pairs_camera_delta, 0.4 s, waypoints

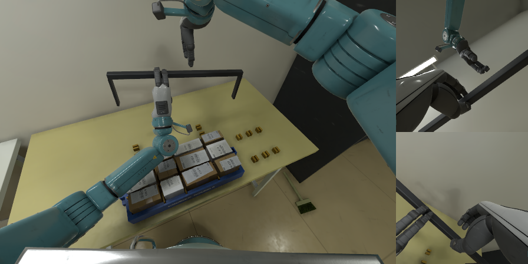R -26 -224 482, -2 62 78, -17 -77 61, 35, tips 15 22 124, 21 71 125, 4 72 125. L -115 -181 520, -16 -85 50, -6 51 86, 12, tips 14 -33 124, 22 -60 125, 3 -61 127. Base. Head 1 52. Camera 611, 0 -62 -79

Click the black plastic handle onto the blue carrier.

R: position x=-24 y=-7 z=+8 rotation rx=+0.5 ry=+1.0 rz=+0.2 grip=-1 thumb thumb_x=+0 thumb_y=+0 thumb_z=+0 index index_x=+0 index_y=+0 index_z=+0 middle middle_x=+0 middle_y=+0 middle_z=+0 | L: position x=+6 y=-3 z=-4 rotation rx=+1.5 ry=+0.2 rz=+0.6 grip=-12 thumb thumb_x=+5 thumb_y=-27 thumb_z=-12 index index_x=-1 index_y=+15 index_z=-6 middle middle_x=+1 middle_y=+11 middle_z=-4 | base forward=+0 left=+0 turn_left=+0.0 | head pan=-0.1 tilt=+0.1
